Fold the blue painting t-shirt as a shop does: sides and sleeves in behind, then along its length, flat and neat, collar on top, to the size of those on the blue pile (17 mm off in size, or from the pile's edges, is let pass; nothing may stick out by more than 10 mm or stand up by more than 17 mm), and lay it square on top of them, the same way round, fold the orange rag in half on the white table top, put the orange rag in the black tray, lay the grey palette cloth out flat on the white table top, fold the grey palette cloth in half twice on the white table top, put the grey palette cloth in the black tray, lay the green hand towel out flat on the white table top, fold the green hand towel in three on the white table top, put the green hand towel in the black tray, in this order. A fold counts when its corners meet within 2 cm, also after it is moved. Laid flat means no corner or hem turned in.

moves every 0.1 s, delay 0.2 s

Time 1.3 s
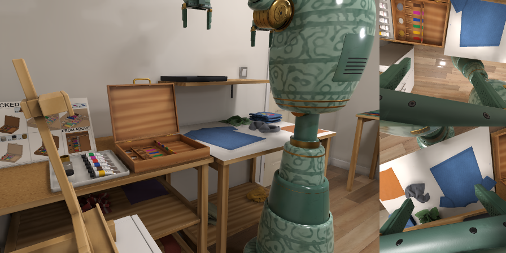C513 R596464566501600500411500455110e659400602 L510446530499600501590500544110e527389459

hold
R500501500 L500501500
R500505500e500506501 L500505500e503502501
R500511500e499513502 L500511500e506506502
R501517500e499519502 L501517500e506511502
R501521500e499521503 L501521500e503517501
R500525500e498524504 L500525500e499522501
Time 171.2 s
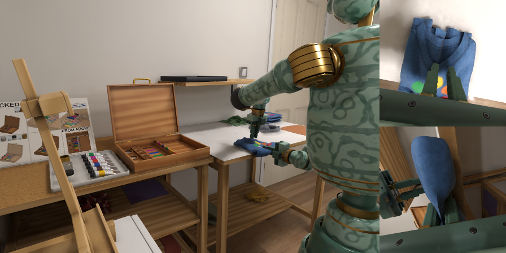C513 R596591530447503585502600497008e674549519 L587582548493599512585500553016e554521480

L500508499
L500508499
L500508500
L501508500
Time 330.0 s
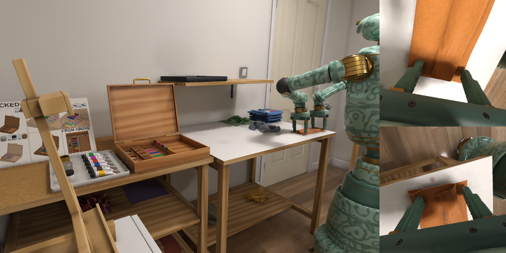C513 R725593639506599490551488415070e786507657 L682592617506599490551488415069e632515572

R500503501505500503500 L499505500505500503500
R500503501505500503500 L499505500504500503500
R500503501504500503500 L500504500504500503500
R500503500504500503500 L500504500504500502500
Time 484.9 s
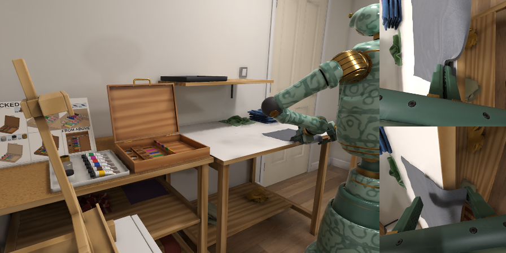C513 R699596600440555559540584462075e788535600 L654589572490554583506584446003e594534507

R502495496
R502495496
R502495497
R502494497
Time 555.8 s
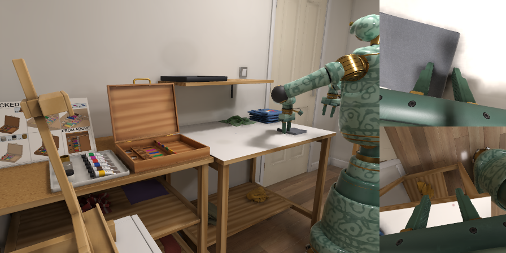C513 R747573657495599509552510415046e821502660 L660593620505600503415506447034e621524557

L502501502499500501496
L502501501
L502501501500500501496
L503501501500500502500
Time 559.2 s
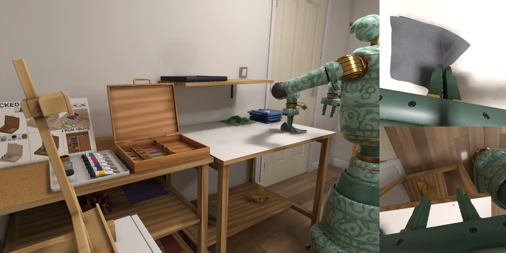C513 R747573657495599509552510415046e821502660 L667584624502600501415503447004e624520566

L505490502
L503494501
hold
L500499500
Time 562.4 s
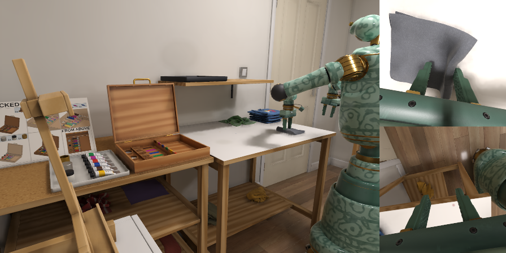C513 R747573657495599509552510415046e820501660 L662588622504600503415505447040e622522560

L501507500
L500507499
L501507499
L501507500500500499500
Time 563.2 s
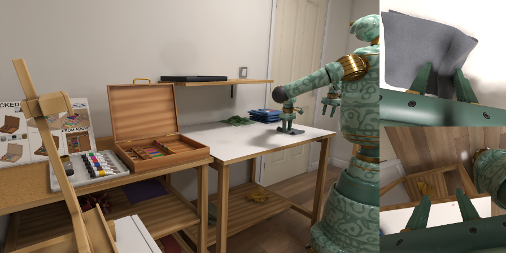C513 R747573657495599509552510415046e820501660 L662592623505600503415506447040e623525560

L501500499
L501498499
R500499500 L501496499
L501494498
L500493499
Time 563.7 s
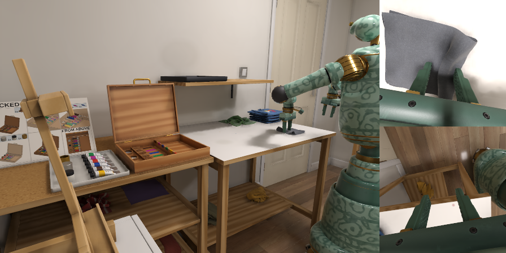C513 R747573657495599509552510415046e820501660 L662592622505600503415506447040e623525560

hold
hold
hold
hold
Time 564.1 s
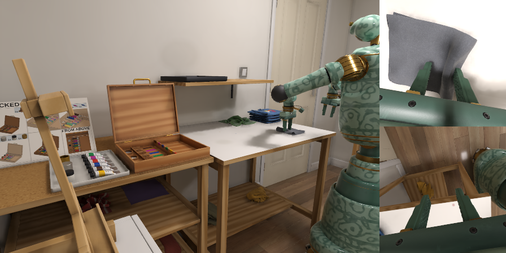C513 R747573657495599509552510415046e820501660 L662589622506600504415507447040e622524559

L497499496500500500514
L494499493
L493499492
L494499493
L496499496
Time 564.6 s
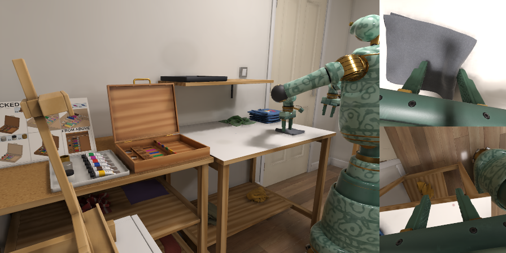C513 R747573657495599509552510415046e820501660 L661589621506600504415507447054e621523557

hold
hold
L498501498
L496502497
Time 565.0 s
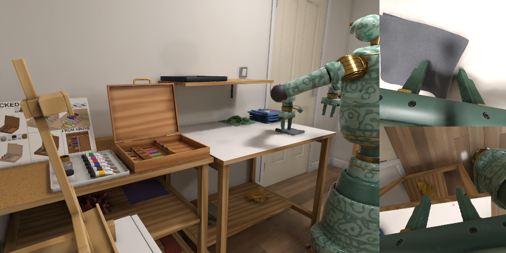C513 R747573657495599509552510415046e820501660 L659589619506600504415507447054e620523555

L495503496
L495503496
L496504497
L499504499
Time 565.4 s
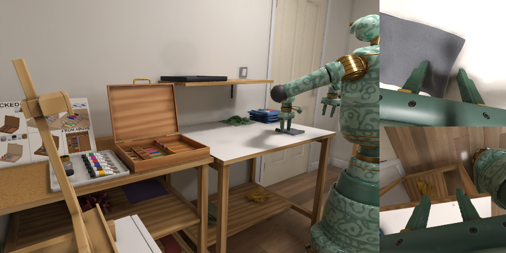C513 R747573657495599509552510415046e820501660 L658590618506600503415507447054e619523554

L500505500
L501505500
L500505500
L500504500
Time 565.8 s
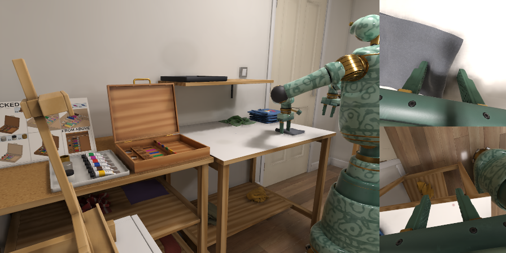C513 R747573657495599509552510415046e820501660 L657592617506600503415507447054e619524553

L500502499
hold
hold
L501502500501500499488
L502502501
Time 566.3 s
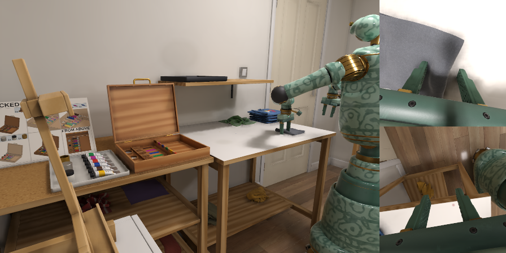C513 R747573657495599509552510415046e820501660 L657593617505600504415506447054e620525553

L504502502501500498500
L505502503
hold
hold
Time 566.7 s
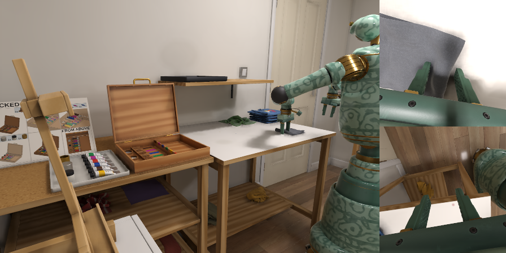C513 R747573657495599509552510415046e820501660 L657593617506600504416507447043e620525553

hold
hold
L503502502501501498487
L505502503501501497500
L504502502501500498500
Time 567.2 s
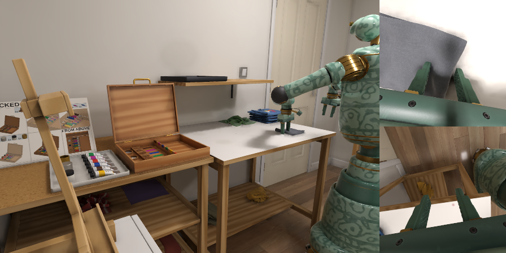C513 R747573657495599509552510415046e820501660 L658593618506600504416507447043e620525553

L504502502502500498500
hold
hold
hold
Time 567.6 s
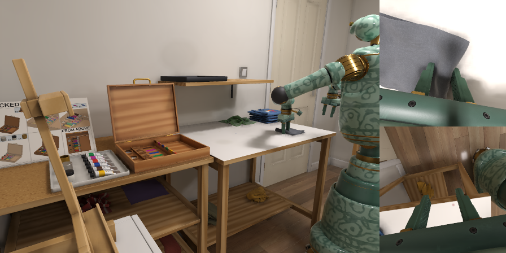C513 R747573657495599509552510415046e820501660 L659593618508600505416510447031e620525553

L504502502501500498490
L505502503501500497500
L505502503501500497500
L504502502502500498497
hold
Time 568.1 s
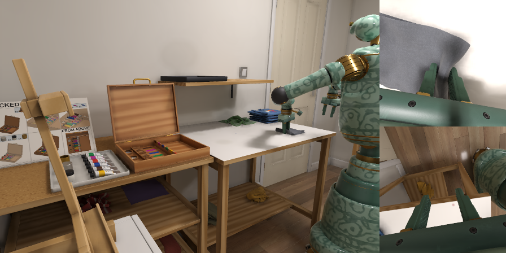C513 R747573657495599509552510415046e820501660 L659593619510599506416511447022e620526553

hold
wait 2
L500500500500500500500
hold
hold
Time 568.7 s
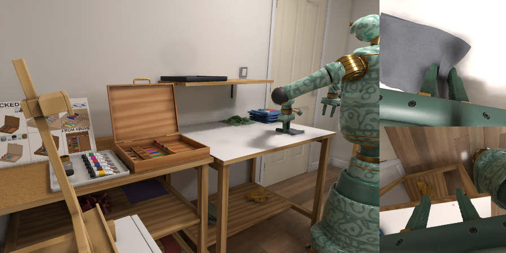C513 R747573657495599509552510415046e820501660 L660593619511599507416513447020e620526553

hold
hold
L501500500500500500481
hold
L501500501
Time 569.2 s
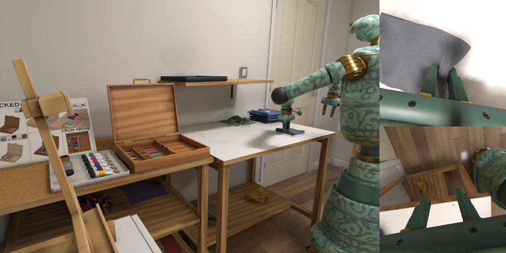C513 R747573657495599509552510415046e820501660 L660593619511599507416513447019e620526553

L501501501
hold
L502501500
L502501501
hold
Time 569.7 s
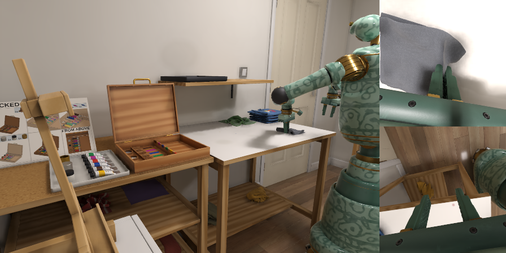C513 R747573657495599509552510415046e820501660 L660593619510599507416513447004e620526553

hold
hold
hold
L505496503
L508490505500500501500
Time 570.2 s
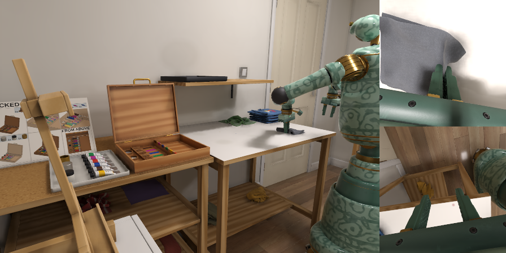C513 R747573657495599509552510415046e820501660 L660593620510599507416512447004e620526553

L509487505499500502500
L508486505
L508487504499500501500
L508487505499500501500
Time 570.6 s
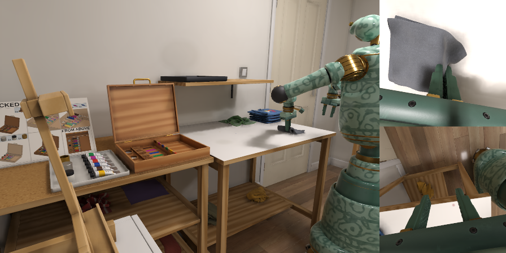C513 R747573657495599509552510415046e820501660 L663589622509599506416511447004e621525557

L508487505499500501500
L508486505499500501500
L508487504499501501500
L507488504499500502500
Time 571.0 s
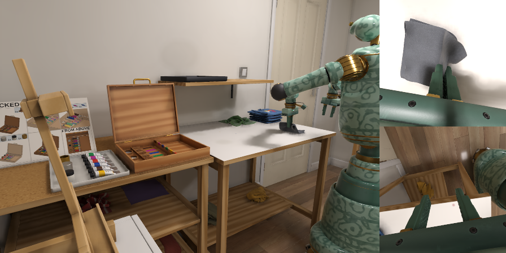C513 R747573657495599509552510415046e820501660 L667584624507600505416509447004e622522561

L505492502499500501500
hold
L500500500
hold
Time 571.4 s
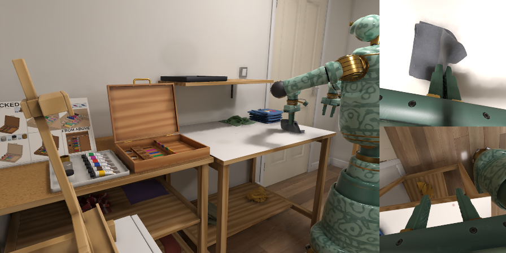C513 R747573657495599509552510415046e820501660 L669579625506600504415507447004e623519565

hold
hold
hold
L504492502
L508484504500500501500
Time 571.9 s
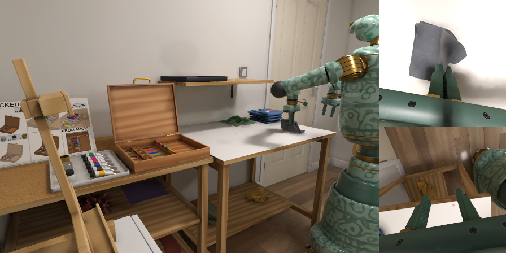C513 R747573657495599509552510415046e820501660 L669580625506600504415507447004e623519565

L511480506
L510480506499500501500
L510480506499500501500
L510481506499500501500
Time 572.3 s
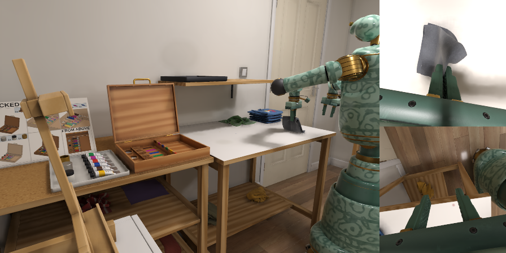C513 R747573657495599509552510415046e820501660 L673573627505600504415506447004e624516569

L510481506499500501500
L508480506
L503477504500500501500
L496475502
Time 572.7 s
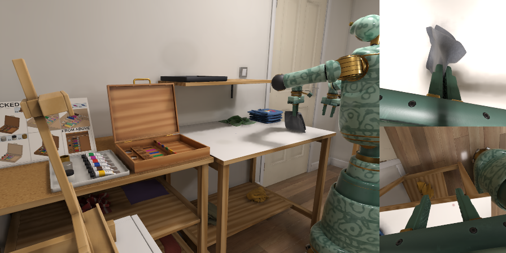C513 R747573657495599509552510415046e820501660 L677565630504600502415504447004e626510574

L492474501
L491474501500499500500
L490479500501495499500
L489484497503490498500
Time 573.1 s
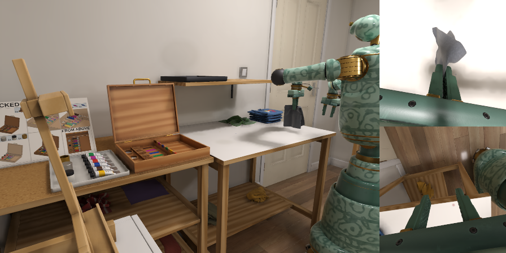C513 R747573657495599509552510415046e820501660 L675555631503600502415504447004e626502576

L488487496504487497500
L488487496504487497500
L488487497504487497500
L489487496504487498500
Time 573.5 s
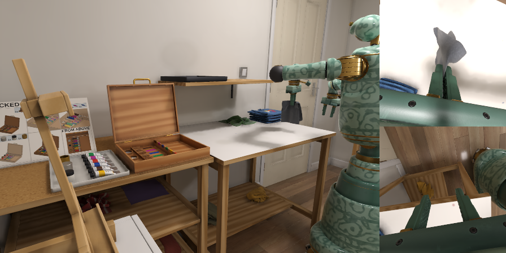C513 R747573657495599509552510415046e820501660 L670548630506600507424509435004e622498572

L489487496504487498500
L488487496504487497500
L487487497504487497500
L487487497504487497500
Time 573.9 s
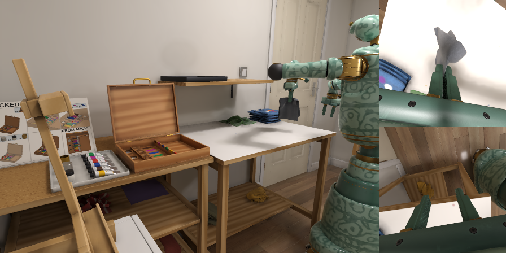C513 R747573657495599509552510415046e820501660 L665542629507599515438516423004e617495565

L488487496503487498500
L488486496503487498500
L488486496504488497500
L488487496504488497500
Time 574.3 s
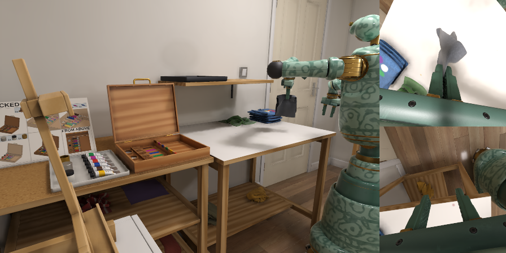C513 R747573657495599509552510415046e820501660 L660537627507597522455523413004e614492558

L488487497504487498500
L488487497504487498500
L487487496504487497500
L488487496504487497500
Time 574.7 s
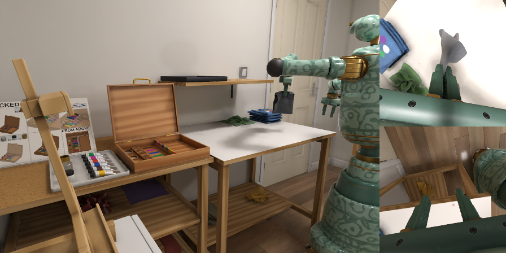C513 R747573657495599509552510415046e820501660 L654531626506595529473530408004e611490552

L490487498506488499500
L492488500508488501500
L494488501508489502500
L494488500508489502500
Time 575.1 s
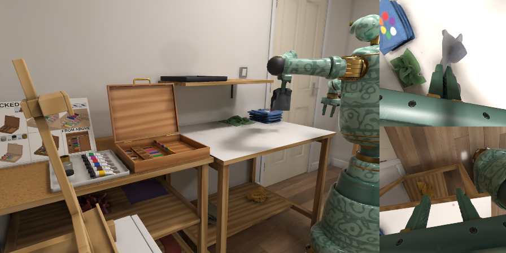C513 R747573657495599509552510415046e820501660 L650526625503593537491537408004e609488545

L493488500508489502500
L493488500508488502500
L493488500508488502500
L493488500509488502500
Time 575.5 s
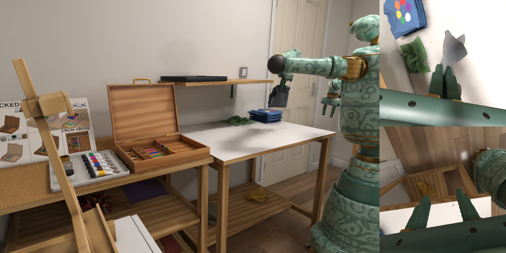C513 R747573657495599509552510415046e820501660 L647521625493588548505548413004e609486542

L493488500509489502500
L493488500508489502500
L493488500508488502500
L493488499508488502500
